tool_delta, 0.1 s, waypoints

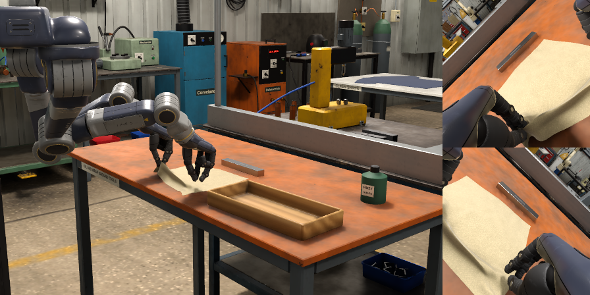R -69 457 1549, 0 100 1, 71 -1 70, 0, tips 14 40 122, 26 54 127, 4 54 126, -10 41 63, -21 39 56. L -182 457 1708, 0 100 0, -88 0 -47, 0, tips 15 -37 125, 24 -47 125, 8 -48 126, -10 -43 56, -22 -42 51. Base. Camera 499, 0 23 97, 100 0 0

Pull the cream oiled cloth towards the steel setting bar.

R502500502500500501534t499478501i501521501m499519501r500500501l500500502 L500500501500500500500t501483494i498507497m497509495r500500500l501500500 B500500500
